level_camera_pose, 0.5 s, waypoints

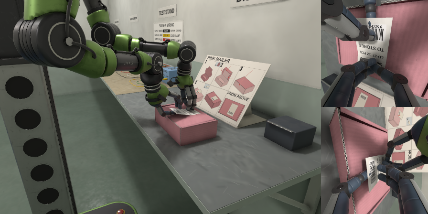R 57 302 789, 62 65 43, 60 -76 27, 15, tips 0 -18 145, 12 14 146, -12 14 146. L 121 315 836, 18 91 -37, -37 41 83, 0, tips 0 -1 142, 12 -4 145, -12 -5 145. Base. Camera 403, -1 35 94, 100 2 0
R514576447562565543560424527015t500500500i500500500m500500500 L530579459518591463463541583000t500500500i500500500m500500500 B500500500

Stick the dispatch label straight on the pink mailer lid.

R510576445554574540568434531015m500501501 L530580459517591463463541583001t500491494i500509496m500510495
